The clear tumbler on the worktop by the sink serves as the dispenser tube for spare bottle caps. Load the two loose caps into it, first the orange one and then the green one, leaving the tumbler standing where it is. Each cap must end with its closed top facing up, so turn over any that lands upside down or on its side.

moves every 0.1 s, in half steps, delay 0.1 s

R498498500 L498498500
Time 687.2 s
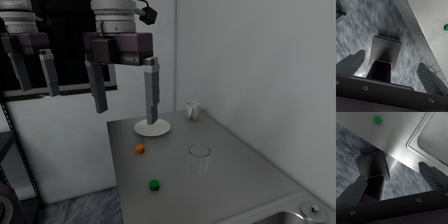C524 R481540337500600500591500458110e427474304 L413541380500600500591500458110e357478351

R495506511
R494518527502500498493
R492532549502498496500
R488544567504498496495
R487554582506498495500
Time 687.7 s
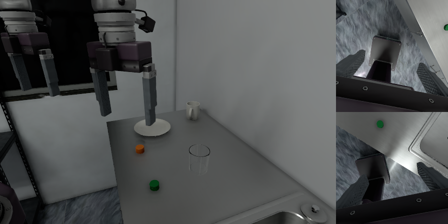C524 R480546345502600501591499458098e428474306 L413541380500600500591500458110e357478351

R486558588508498495495
R486560588508498495500
R486560588510498495495
R486560588510498495500
R486560588510498495495
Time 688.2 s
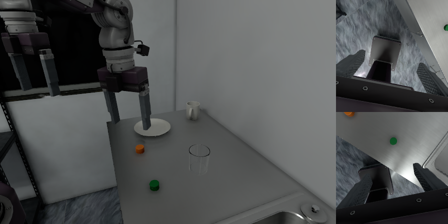C524 R477562368506600506591497460088e433477316 L413541380500600500591500458110e357478351

R488558589512498497500
R488558589512498497495
R488560589512498497500
R486560588512498497495
R486558588512498497500
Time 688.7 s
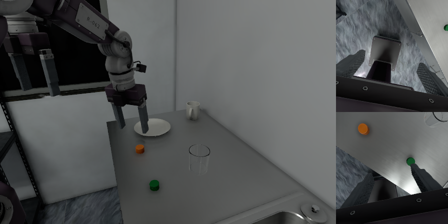C524 R474579392508599513592498461073e438484331 L413541380500600500591500458110e357478351

R486558588510498497496
R488558589510498497500
R488560587512498497495
R490562585512498497500
R490564583510498499500
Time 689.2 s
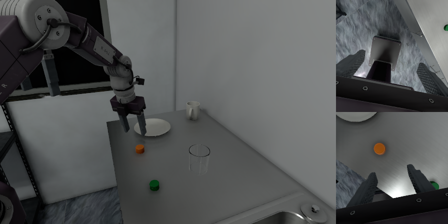C524 R470595415510597520593499462064e441497348 L413541380500600500591500458110e357478351

R493570573508498499500
R497574557508498499500
R502566538
R504548522
R503526508
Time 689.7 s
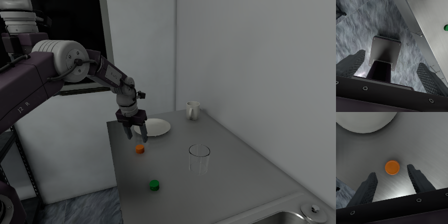C524 R470614431509596525593500464064e442517361 L413541380500600500591500458110e356478351

R500508502
hold
hold
L498500498
hold
hold
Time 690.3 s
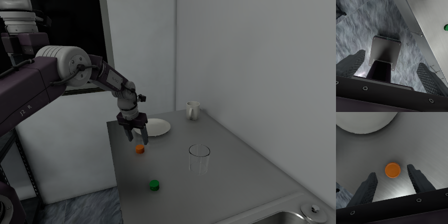C524 R470616431510596526593500464064e443520362 L413541380500600500591500458110e356478351

R498496496
hold
R498496498
hold
hold
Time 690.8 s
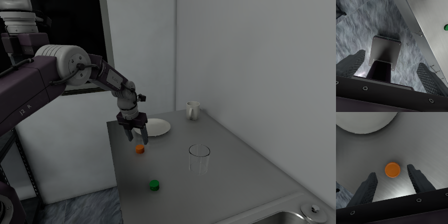C524 R470616431510596526593500464064e443519362 L413541380500600500591500458110e356478351

R500512502
R500526504
R501534506
R501536508
R501528506
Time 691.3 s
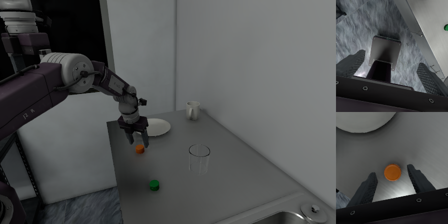C524 R470622433510596525593500464064e443524363 L413541380500600500591500458110e356478351

R500516504
R500506500
hold
hold
R498498500500500500463
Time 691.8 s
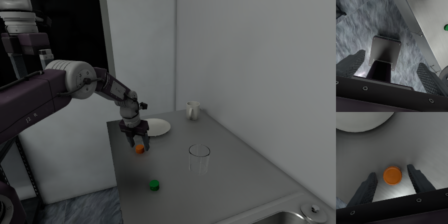C524 R471625433510596526593500464064e444528364 L413541380500600500591500458110e356478351

hold
R498498498
hold
hold
hold
R504480496
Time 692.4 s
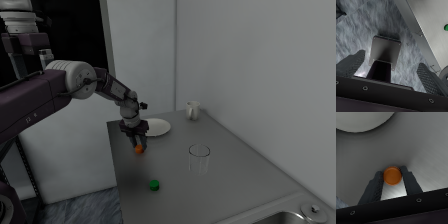C524 R471625433510596525593500464038e444528364 L413541380500600500591500458110e356478351

R511458493500502500500
R517434488500504500500
R525418484500506500500
R538412476498510500500
R550418471498512498500
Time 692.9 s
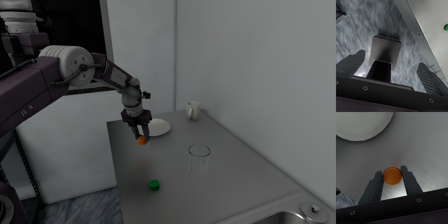C524 R476610431510596526592501460038e445519361 L413541380500600500591500458110e356478351

R567436464500514498500
R580456456500518500500
R588474452500520500500
R590490449500520498500
R590498449500520498500
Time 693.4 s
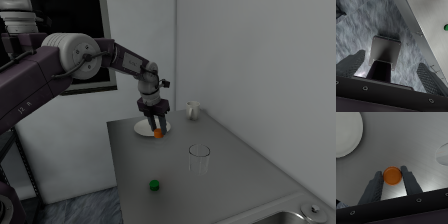C524 R499598419515596523584501445038e454513353 L413541380500600500591500458110e356478351

R590500451500520498500
R592500451500520498500
R590502451500520498500
R584502452502520498500
R576502457502518498500
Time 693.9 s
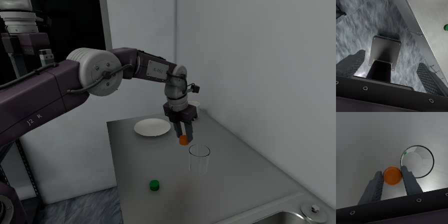C524 R521599408518596521573500432038e464520349 L413541380500600500591500458110e356478351

R557500469500514498500
R536498479500508498500
R515498491500504498500
hold
R496498498
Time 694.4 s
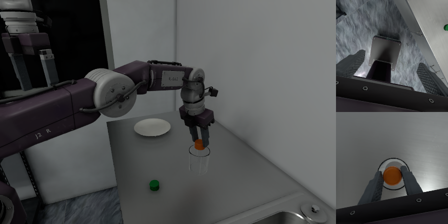C524 R533599402521596519567500426038e471530346 L413541380500600500591500458110e356478351

hold
R498500498
R496512498
R496526496
R494536497498500500500
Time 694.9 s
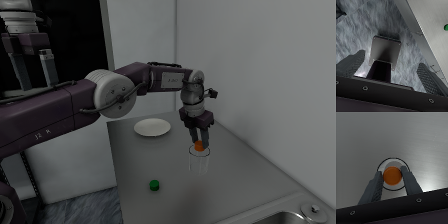C524 R533601402521596519567500426038e471531346 L413541380500600500591500458110e356478351

R496540496498500502500
R496540498
R498538498
R498528500
R496518498500500500510
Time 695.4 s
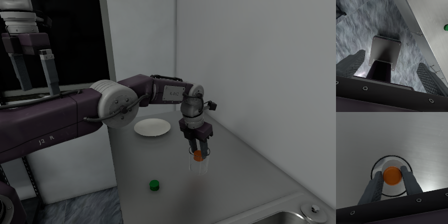C524 R533612401520596518567500426038e472537347 L413541380500600500591500458110e356478351

R496506498500500498503
hold
R498498498500500500500
hold
hold
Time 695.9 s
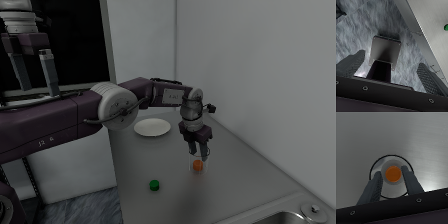C524 R533614401520596518567500426041e472538347 L413541380500600500591500458110e356478351

hold
hold
hold
hold
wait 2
R494498499
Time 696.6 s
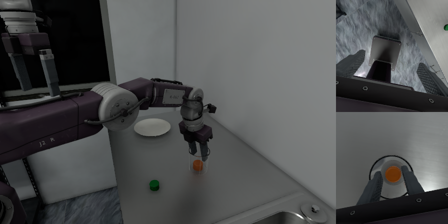C524 R533614402520596518567500426041e472538347 L413541380500600500591500458110e356478351

hold
hold
hold
R496476498500500500496
R496454498
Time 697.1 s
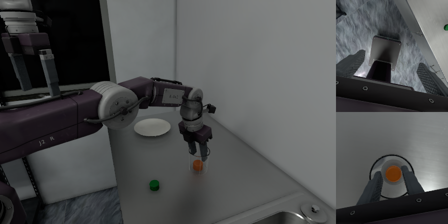C524 R532614401520596518567500426041e472537347 L413541380500600500591500458110e356478351

R496434498502500498500
R491428495
R472448484
R453476474500496500500
R443490467500496500505
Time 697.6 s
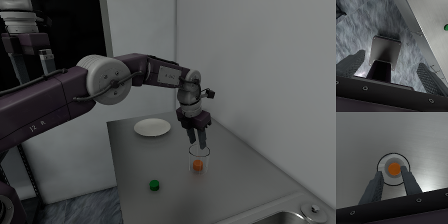C524 R529600400521596519567500426037e469523345 L413541380500600500591500458110e356478351

R430498460498496500500
R413506450498494502505
R402510445498494502500
R400512443496494502505
R400516443496494504500
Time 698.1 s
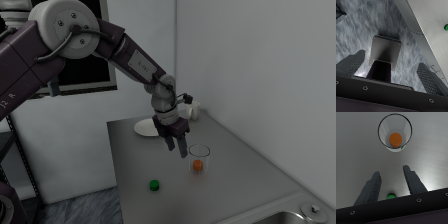C524 R509601388521596520571500429053e458500338 L413541380500600500591500458110e357478351

R400522443496494504505
R417538453498494504500
R441558471
R467562487498498502500
R490550499
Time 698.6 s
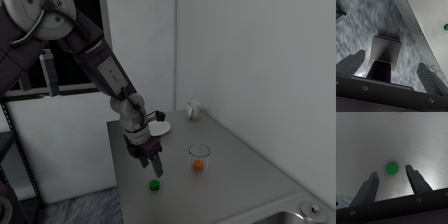C524 R489611377518596520574500433058e451492335 L413541380500600500591500458110e357478351

R498530502
hold
R496500498
hold
hold
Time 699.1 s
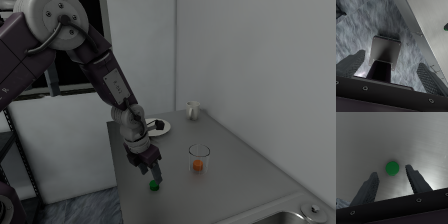C524 R488617377518596520574500433058e454496339 L413541380500600500591500458110e357478351

R500508502
R505522506
R507534507
R507540507
R505534506
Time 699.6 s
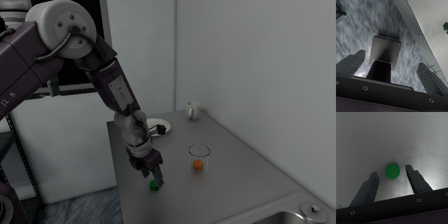C524 R490624378518596520574500433058e457502342 L413541380500600500591500458110e357478351

R502522504
R498510502
R498502500
hold
R498498498500498500464
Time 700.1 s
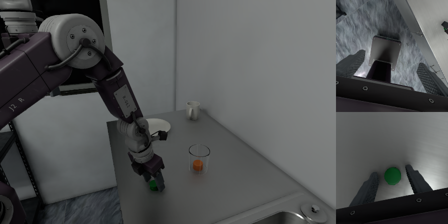C524 R491627379518596520574500433058e458505344 L413541380500600500591500458110e357478351

hold
R498498498500500500500
hold
hold
hold
R502478502
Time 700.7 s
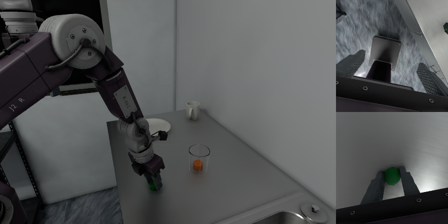C524 R491627379517596520575500433032e458505344 L413542380500600500591500458110e357478351

R506456503
R511430507500502500500
R519412510
R534408517500504500500
R551416525500504498500
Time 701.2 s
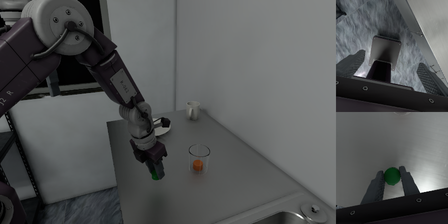C524 R493614381518596520574500433032e455497339 L413541380500600500591500458110e357478351

R570440538500506498500
R585462546500506498500
R593484550502506498500
R593496548502506498500
R586502544502506498500
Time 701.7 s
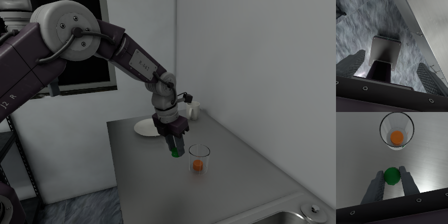C524 R513600391519596518571500429032e460503340 L413541380500600500591500458110e357478351

R578502541504506496500
R559502533504506496500
R540502522
R521500512
hold
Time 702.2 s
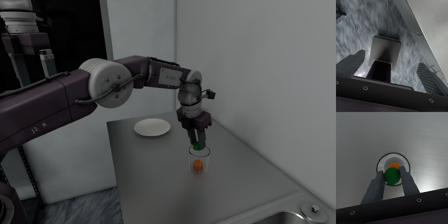C524 R531601401520596518567500426032e470527346 L413541380500600500591500458110e356478351

hold
hold
R496510498
R496524498
R498534500498500502500
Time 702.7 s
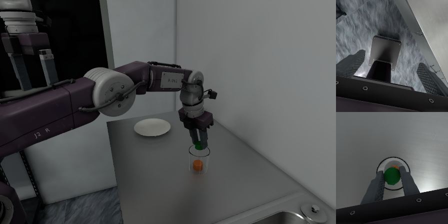C524 R532602402521596519567500426032e471530346 L413541380500600500591500458110e356478351

R498536500
R498538498
R498532498
R496524498
R496514498500500498510
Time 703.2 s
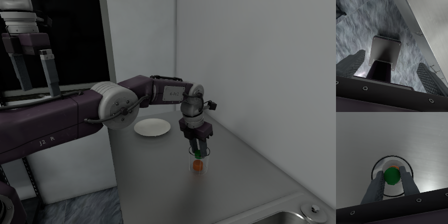C524 R533612402520596518567500426032e472538347 L413542380500600500591500458110e356478351

R496506498500500500504
hold
hold
hold
hold
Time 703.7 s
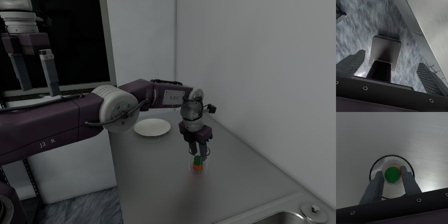C524 R532614402520596518567500426036e472540347 L413541380500600500591500458110e356478351

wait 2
R496478498
R496458498
R496440498502500498500
R493430495
R476422478498500502500
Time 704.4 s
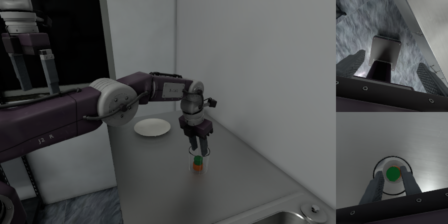C524 R533607402520596518567500426036e471534347 L413542380500600500591500458110e356478351

R456420462493500507524
R441424449491500511500
R433432444489500513540
R435438444487500513538
R439444447487500513534
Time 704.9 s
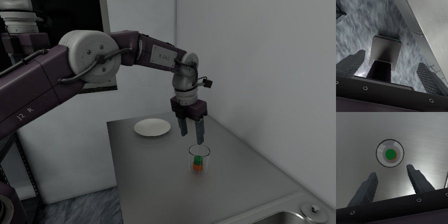C524 R522587392515598514567500426076e465509341 L413541380500600500591500458110e356478351

R454458460491500511500
R470474475495500507500
R483488486496500504500
R491494495
hold
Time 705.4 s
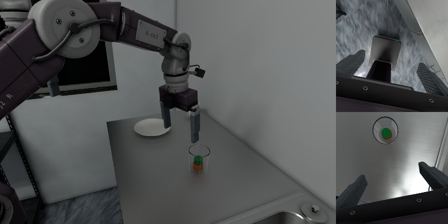C524 R512578383508599507567500426110e460499336 L413541380500600500591500458110e357478351

R496498498
hold
hold
hold
hold
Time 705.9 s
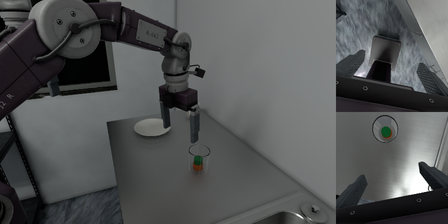C524 R512578383507599507567500426110e460499336 L413541380500600500591500458110e356478351

hold
hold
hold
hold
hold
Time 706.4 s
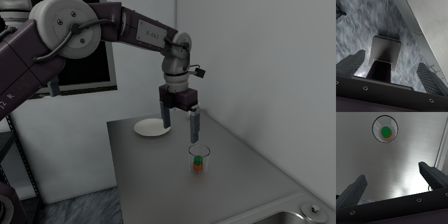C524 R512578383507599507567500426110e460499336 L413541380500600500591500458110e357478351

hold
hold
hold
hold
hold
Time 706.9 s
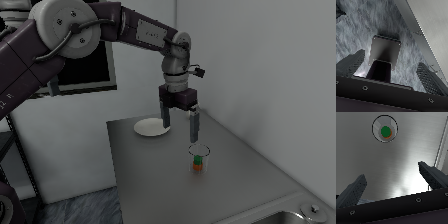C524 R512578383507599507567500426110e460499336 L413541380500600500591500458110e357478351

done
